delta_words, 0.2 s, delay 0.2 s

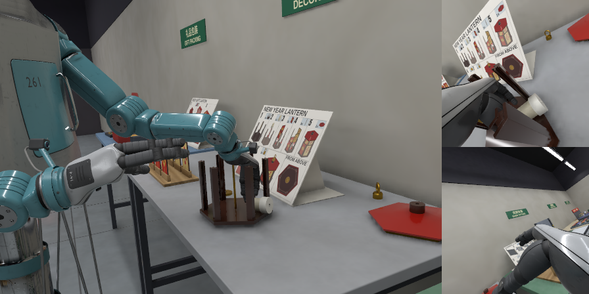R -105 120 546, 76 13 64, 62 -43 -66, 96, tips 15 -12 123, 21 106 124, 4 106 125. L 63 319 929, 6 100 -7, -47 -3 -88, 28, tips 15 -17 124, 15 -77 125, 6 -43 74. Base. Camera 385, -1 19 98, 100 7 0

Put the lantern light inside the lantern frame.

R right 0 L right 2 down 24 away 3 tipaway 0 open 1t500500500i500500500m500500500 B500500500
